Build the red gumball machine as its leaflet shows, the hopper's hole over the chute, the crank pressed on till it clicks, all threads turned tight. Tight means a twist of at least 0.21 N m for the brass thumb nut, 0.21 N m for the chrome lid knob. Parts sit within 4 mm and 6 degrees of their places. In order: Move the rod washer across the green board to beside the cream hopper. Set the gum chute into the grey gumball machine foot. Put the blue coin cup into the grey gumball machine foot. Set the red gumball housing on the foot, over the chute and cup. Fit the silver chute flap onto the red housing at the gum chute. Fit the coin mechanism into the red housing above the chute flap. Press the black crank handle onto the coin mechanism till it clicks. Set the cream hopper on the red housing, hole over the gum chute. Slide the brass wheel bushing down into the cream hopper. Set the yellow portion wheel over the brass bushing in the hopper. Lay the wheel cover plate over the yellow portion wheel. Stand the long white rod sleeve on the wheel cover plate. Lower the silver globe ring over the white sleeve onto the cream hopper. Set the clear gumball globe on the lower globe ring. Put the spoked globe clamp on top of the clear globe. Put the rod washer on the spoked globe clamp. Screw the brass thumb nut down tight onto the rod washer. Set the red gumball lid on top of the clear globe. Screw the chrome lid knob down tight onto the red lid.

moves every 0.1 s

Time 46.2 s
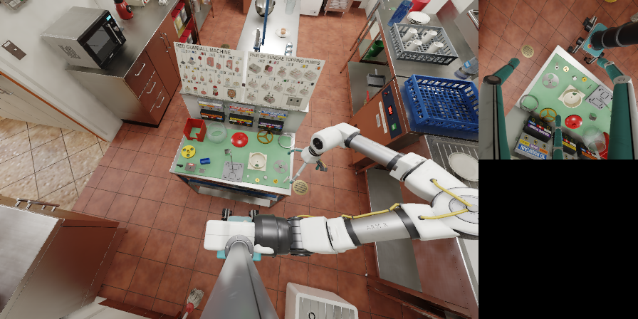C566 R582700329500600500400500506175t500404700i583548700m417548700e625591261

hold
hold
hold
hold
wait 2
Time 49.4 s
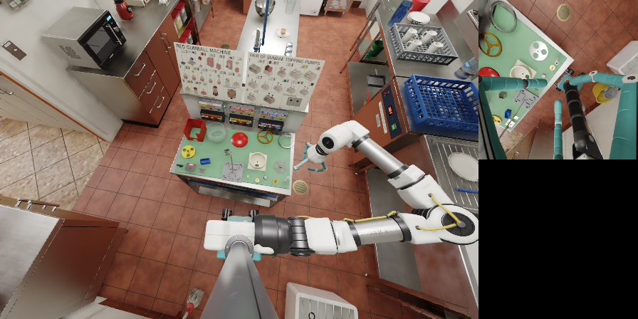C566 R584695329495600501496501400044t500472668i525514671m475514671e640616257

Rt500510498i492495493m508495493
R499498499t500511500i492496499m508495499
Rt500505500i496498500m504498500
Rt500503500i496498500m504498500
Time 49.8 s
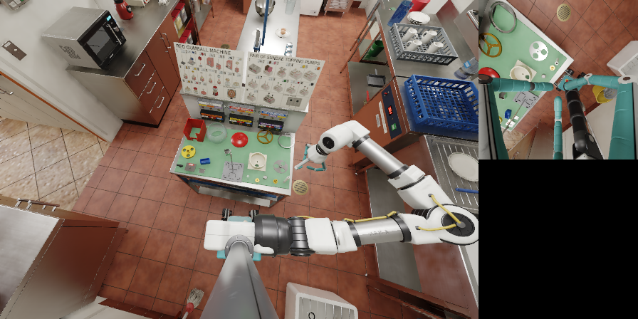C566 R584695329495600501496501400024t500483667i517510668m483510668e640616257

Rt500502499i498499499m502499499
Rt500506496i493496496m507496496
Rt500501500i500499500m501500500
Rt500503499i495497498m505497498
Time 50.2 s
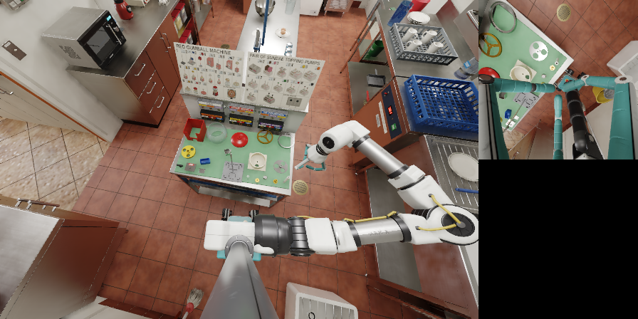C566 R584695329495600501496501400016t500487666i513507666m487508666e640616257

Rt500497502i501501502m499501502 B500503499
B501510498
Ri502501502 B503521495
Rm499500501 B505532492
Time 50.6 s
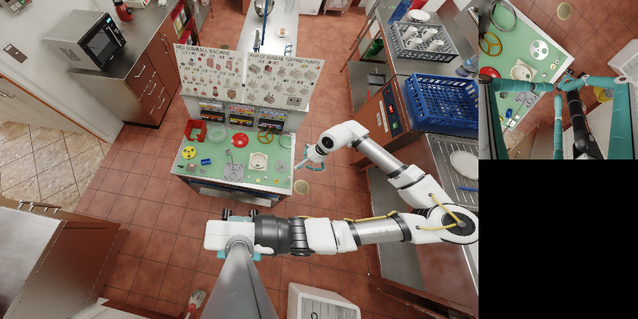C565 R582695329494600501496501400018t500485667i513508667m487508667e637615258

B507543490
B508552488
B509559486
B510563485
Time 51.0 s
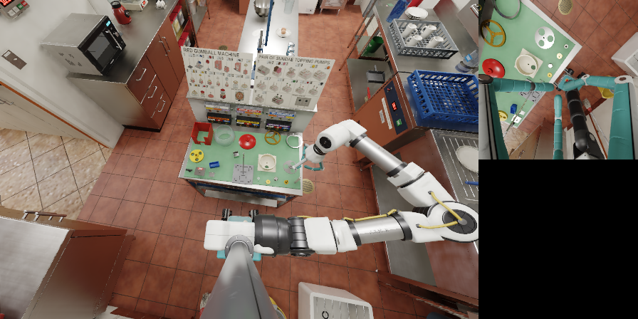C566 R581695329495600501496501400018t500485667i513508667m487508668e639613258

R499498499 B511565484
B511566484
B510566484
B510563485
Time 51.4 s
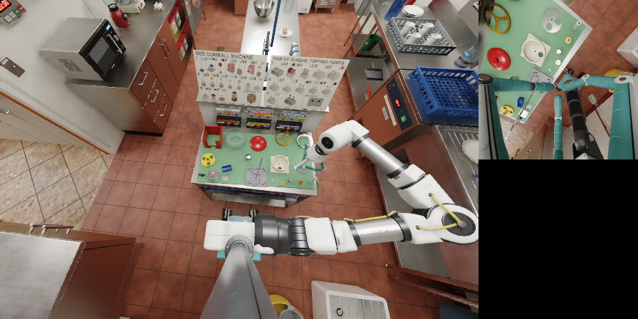C566 R583694328495600501496501400018t500485667i513508667m487508668e643615257

B509559486
B508553487
B507545489
B506535492
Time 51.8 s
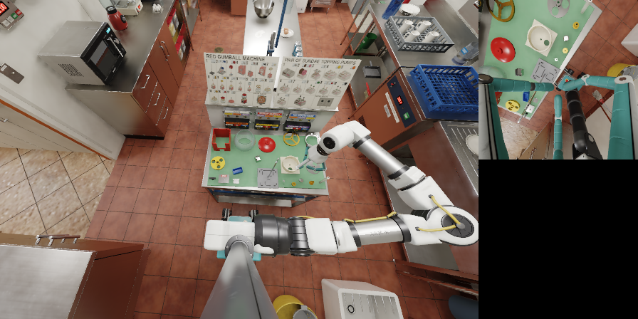C566 R586694328495600501496501400018t500485667i513508667m487508668e645617256

B504524494
B502513497
hold
hold
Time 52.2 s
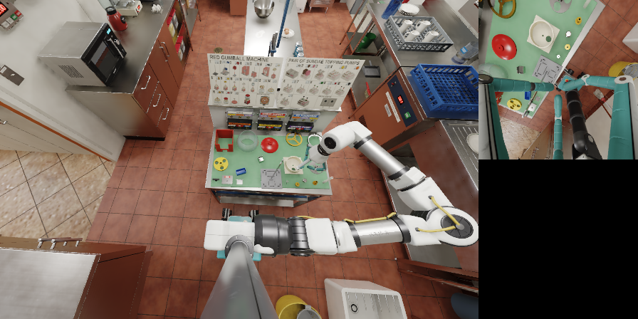C566 R587694328495600501496501400018t500485667i513508667m487508668e644618255

hold
hold
hold
hold
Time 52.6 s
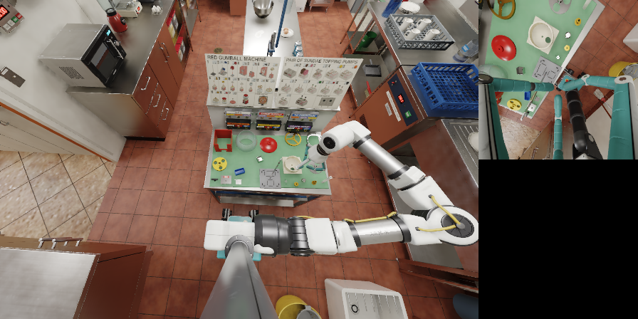C566 R584695329494600501496501400018t500485667i513508667m487508668e640617256

hold
hold
hold
hold
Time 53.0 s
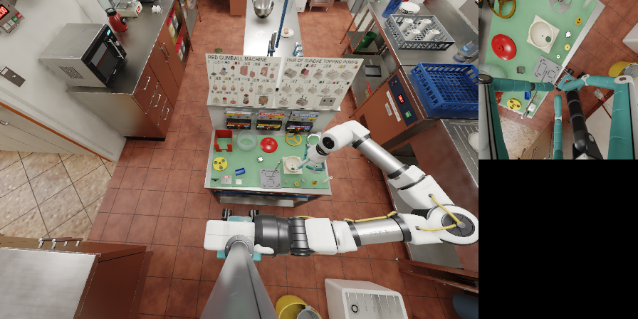C566 R584694328495600501496501400018t500485667i513508667m487508668e640616256

R513516493496499495500
R527534488493498490500
R536551482491497487500
R536557479493496488500
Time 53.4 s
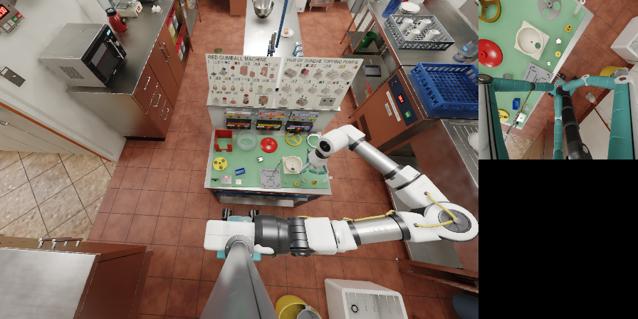C566 R593706324504600494498494400018t500485667i513508667m487508668e640617258

R524554477498495492500
R512547477503495496500e516551476
R501543479507494499500e514543469
R490547483511494503500e508528469
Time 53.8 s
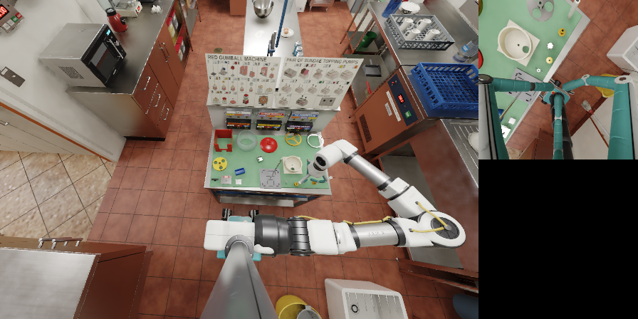C566 R599722318509600497503497400018t500485667i513508667m487508668e644629252

R479555488514494507500e502509475
R473562499513497509500e504524488
R474566510508500509500
R479566522502503507500
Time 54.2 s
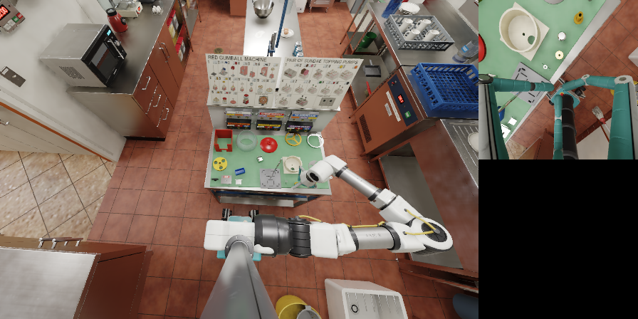C565 R591742319500600509506509401018t500485667i513508667m487508668e646640248

R485564530497506505500
R488562533495507504500
R489560531494507503500
R490558526494506502500
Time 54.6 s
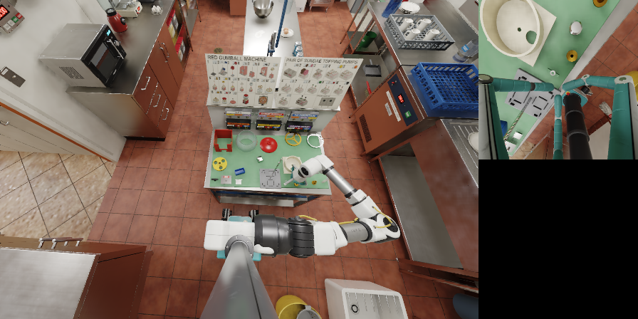C566 R587762329495600504499504400018t500485667i513508667m487508668e643676254

R492554518
R495542511
R497525504500501499500
hold
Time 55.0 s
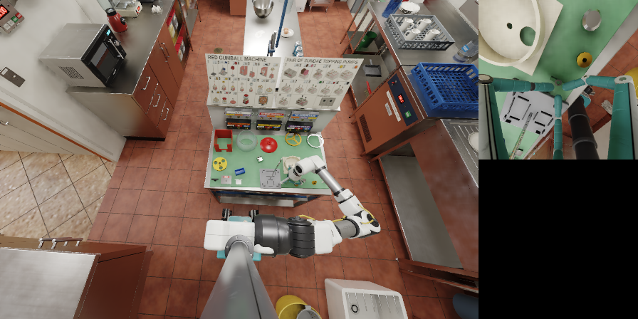C566 R586776332494600501496501400018t500485667i513508667m487508668e637690258

R499502499
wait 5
R498498500
hold
hold
R498499499
hold
hold
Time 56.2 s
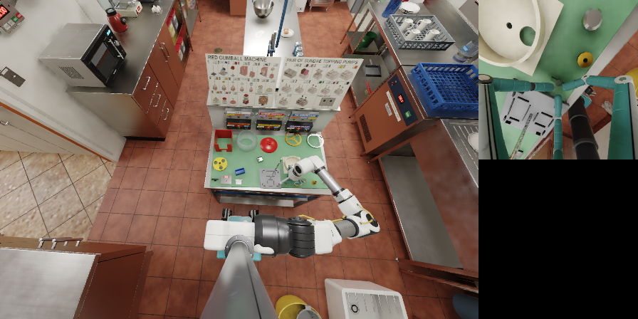C566 R586776333495600501496501400018t500485667i513508667m487508668e637691258

R498508499
R498516499500500501500
R498521498
R499520499
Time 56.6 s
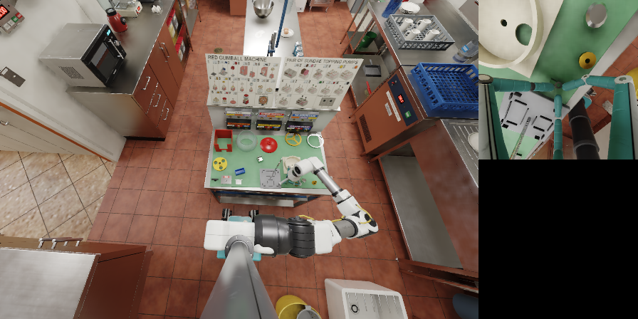C566 R586780333494600501496501400018t500485667i513508667m487508668e636693258

R499513499
hold
hold
hold
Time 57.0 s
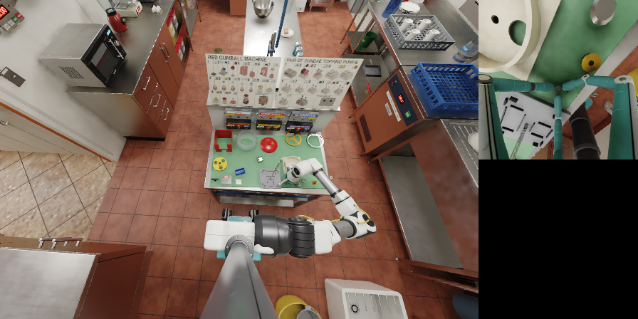C566 R586783333494600501496501400018t500485667i513508667m487508668e636694257

Rt500500501
hold
hold
R499500499
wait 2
Rt500505500i496498500m504498500
hold
Rt500505500i496498500m504497500
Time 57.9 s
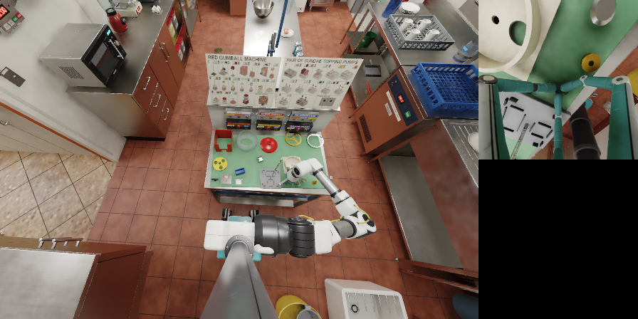C566 R586784333494600501496501400010t500489667i510506667m490506668e636694257

Rt500504501i496497500m504497500
Rt500504501i500499500m500500499
Rt500501499i498499498m502499498
R499500498t500501498i497498497m504498497
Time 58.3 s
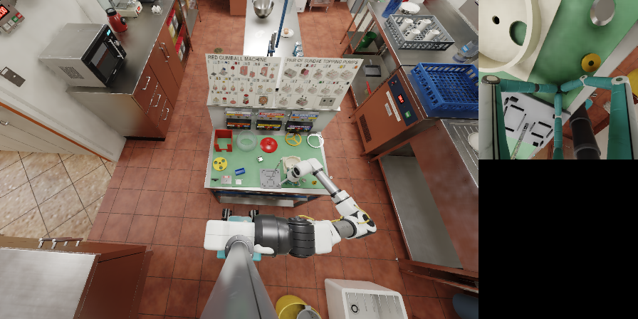C566 R586783333494600501496501400009t500491667i511506668m490506668e636694257

hold
Rm504498499
Ri496499499
hold
hold
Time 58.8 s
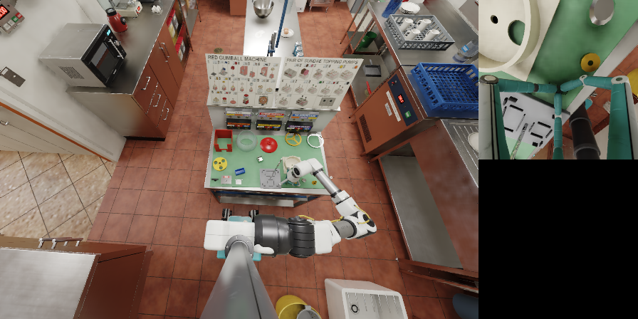C566 R586783332494600501496501400009t500491667i511505668m490506668e636694257

R498490499
R498481500
R499471505501503499500
R500467512502506497500
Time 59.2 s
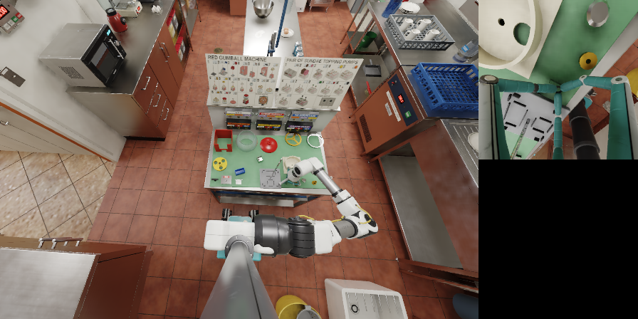C566 R585779333494600501495501400009t500491667i510505668m490506668e637692258

R501462526504512493500
R501459539506518491500
R496462550505523493500
R490469556503526497500
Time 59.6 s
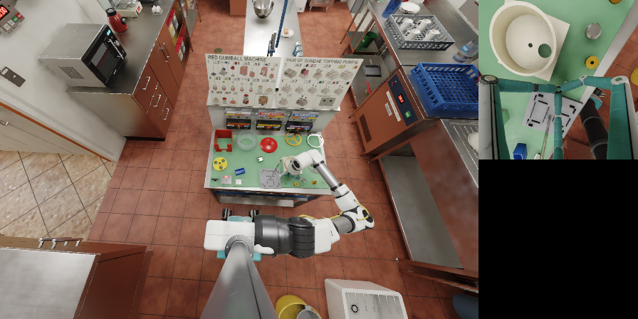C566 R587767344502600507479507403009t500491667i510506668m490506668e634694265

R483488558500530501500
R477506559498533503500
R474522558497536503500
R473529556496536503500
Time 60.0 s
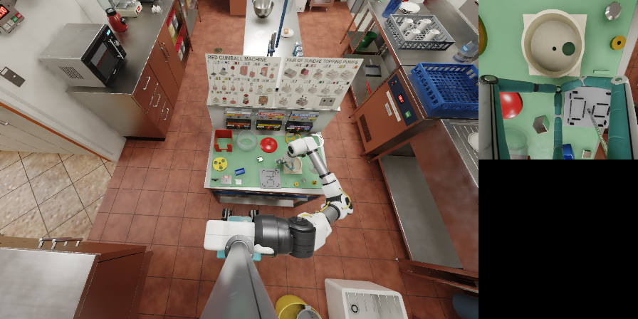C566 R581767363502600504446505416009t500490667i510506668m490506668e622704282

R475532550497534502500
R478533542497529502500
R485532528499520501500
R491530516500512500500
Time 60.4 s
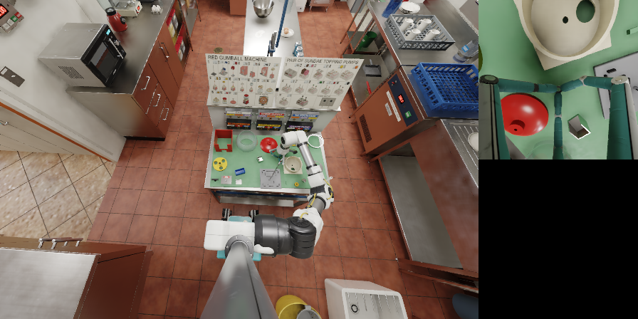C566 R574778377500600499421499439009t500490667i510506668m490506668e608711295

R496521506
hold
hold
hold
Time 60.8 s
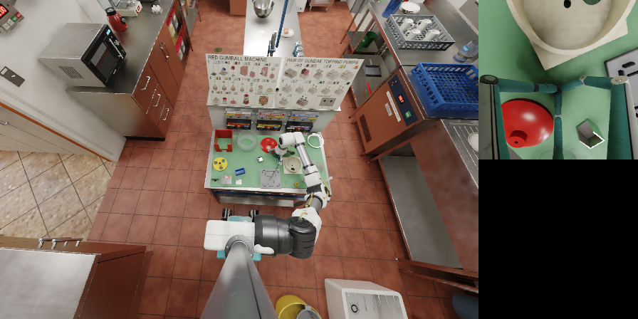C566 R573783379500600500418500443009t500490667i510506668m490506668e606713295

hold
R499499499
R499501499t500501500i496499497
R499503499
R500505499
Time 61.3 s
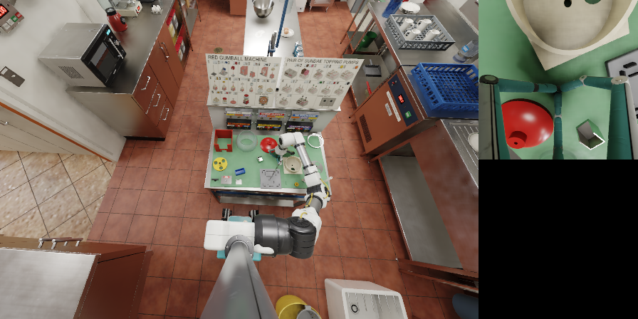C566 R573784379500600500418500443009t500490667i510506667m490505668e606713295

R500505499
R500504498
hold
hold
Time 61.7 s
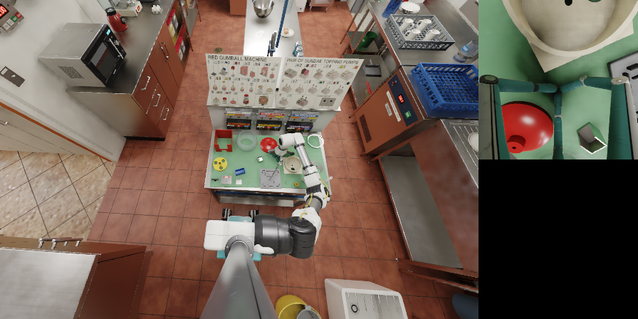C566 R574785379500600500418500443009t500490667i510506667m490505668e606713295

R499500499
hold
hold
Rt500501500i499499500m502499499
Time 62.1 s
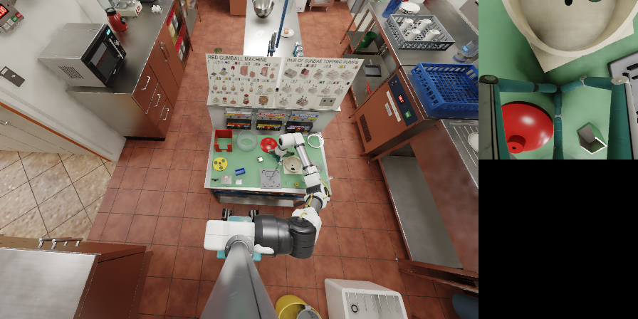C566 R574785379500600500418500443009t500490667i510506667m490505668e606713295

Rt500500501i499500500m500499500
Rt500499500i501500500m499500500
Rt500498500i502501500m498501500
Rt500497500i503501500m497502500
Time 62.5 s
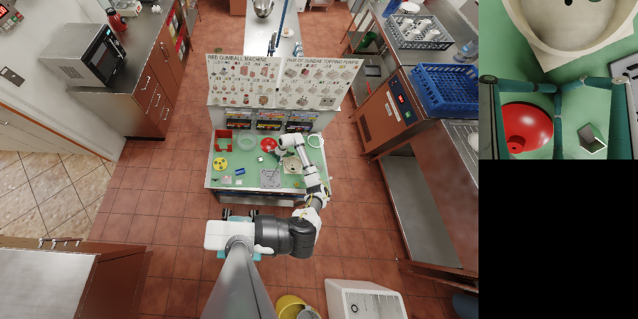C566 R574786379500600500418500443010t500490667i511506667m489505668e606713295

Rt500496500i503502499m497502500
Rt500493501i503502500m495504500
Rt500493501m495503500
Rt500494501m496503500
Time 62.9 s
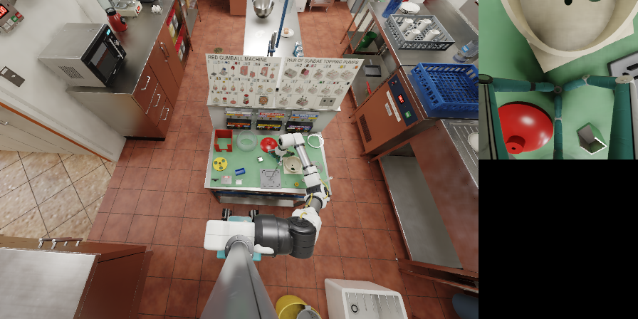C566 R574786379500600500418500443021t500484667i514508667m484509668e606713295

Rt500496501m499500500
R499490499t500497501m501499500e500501500
R499474499t500501500i498499499m503499499
R499458499t500506497i495497497m505497497
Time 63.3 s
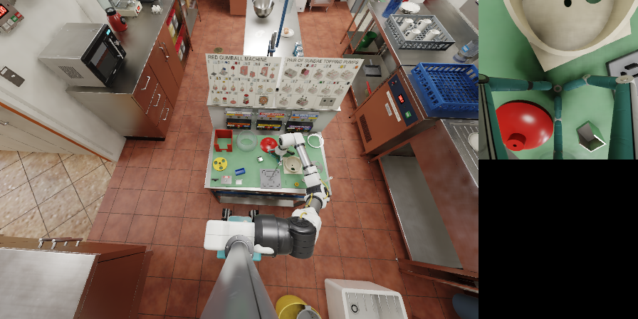C566 R573783379500600500418500443023t500480668i514508667m484509667e606713295

R500448499t500509496i492495496m508496496
R499454499t500500501i503501501m499501501e511482508
R499470499
hold
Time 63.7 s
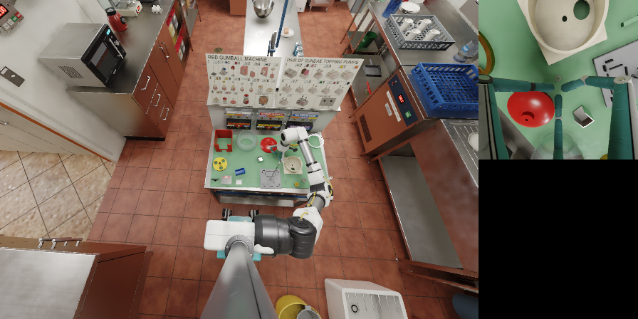C566 R574769379500600501418500443019t500484667i513507666m487508667e609708297

R499495499
hold
hold
Rt500499501i500501501m499500501
Rt500490511i507505511m492504511
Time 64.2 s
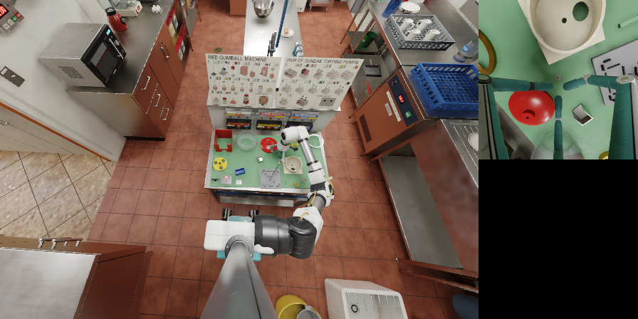C566 R574768379500600500418500443023t500482668i515509668m484509668e609708297

Rt500466527i528516527m472516527
Rt500440529i552529530m449529530
Rt500442518i556532518m445532518
Rm464521504
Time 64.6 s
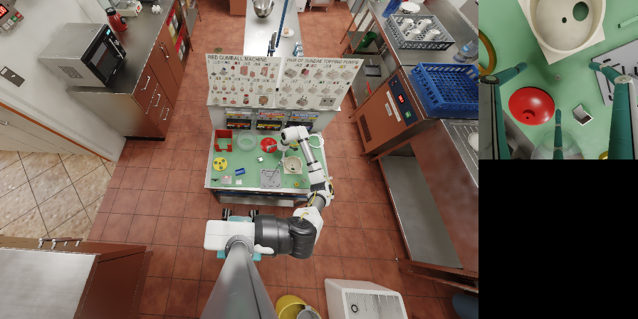C566 R574768379500600500418500443161t500414701i576544701m424544701e609708297

Rt500483499i515509499m485509499
Rm496502499
hold
R497497499500498501500t500502500i498499500m502499500
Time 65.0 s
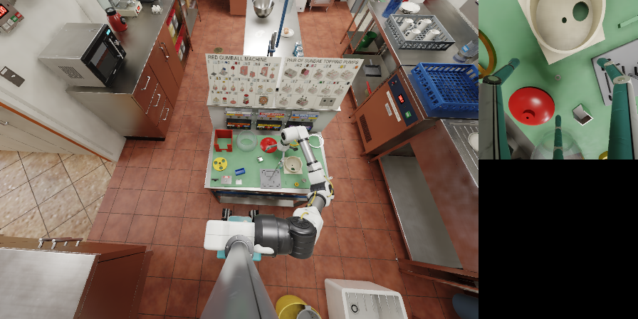C566 R574768379500600500418500443175t500404700i584548700m417548700e609708297

R490491496500487505500t500509500i493496500m507496500
R481485494499473510500t500512500i490494500m510494500
R475481491499463514500t500511500i491495500m509495500
R471480491500458515500t500511500i491495500m509495500
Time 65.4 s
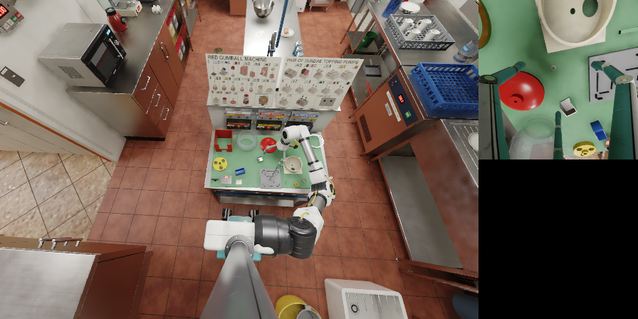C566 R567764377490599498438492422152t500419700i572541700m428541700e610707298

R470482491501457516500t500511500i491495500m509495500
R469484490502457516500t500511500i491495500m509495500
R468488489503457516500t500511500i491495500m509495500
R467490489505457516500t500511500i491495500m509495500e493503504
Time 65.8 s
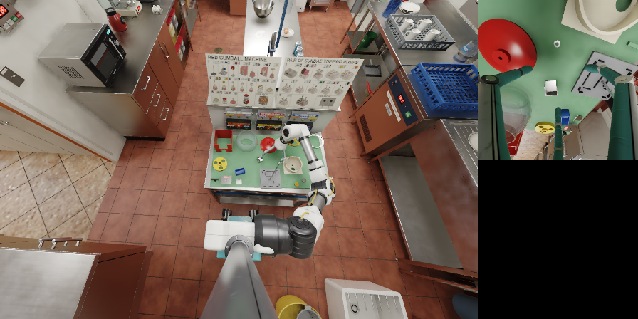C566 R557759374475596491484487402123t500434700i560535700m440535700e610705299

R467494489507457516500t500511500i491495500m509495500e492506502
R468500489509459516500t500511500i491495500m509494500
R474512491508467514500t500511500i491494500m509494500
R481521493507476510500t500511500i490494500m510494500
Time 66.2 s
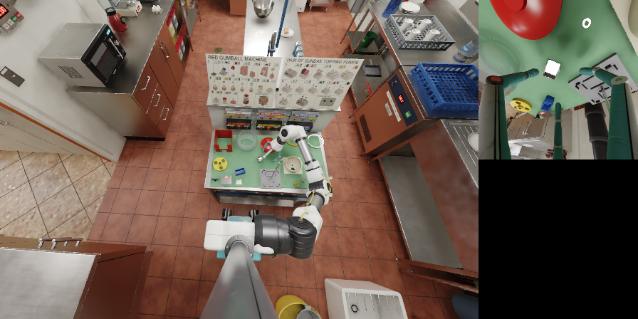C566 R547760370464592486528496404095t500449700i548528700m452527700e607708300

R489520495504486506500t500512500i490494500m510495500
Rt500512500i490494500m510494500
Rt500512500i490494500m510494500
Rt500512500i489494500m511494500
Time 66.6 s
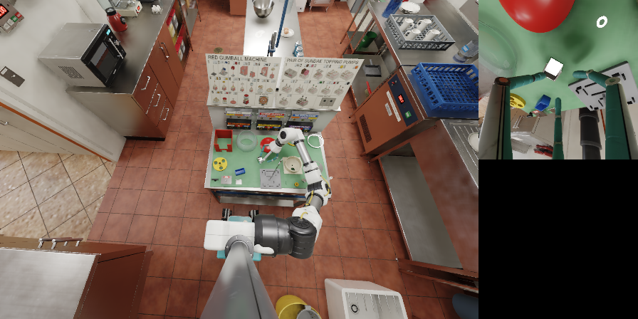C566 R545765370462591485536500407065t500465700i535520700m465520700e606710298

Rt500513500i489494500m511494500
Rt500513500i489494500m511494500
Rt500511500i489494500m511494500
Ri489494500m511494500
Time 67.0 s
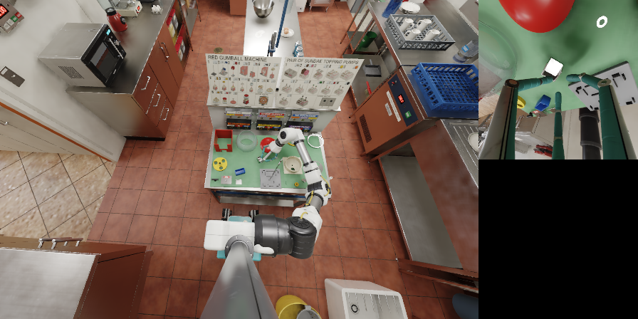C566 R545765370462591485536500407032t500481700i521512700m479512700e606710298

Rt500507498i493496498m507496498
Rt500518493i479488491m521488491
Rt500503499i496497499m504497499
Rt500506498i489494497m511494497
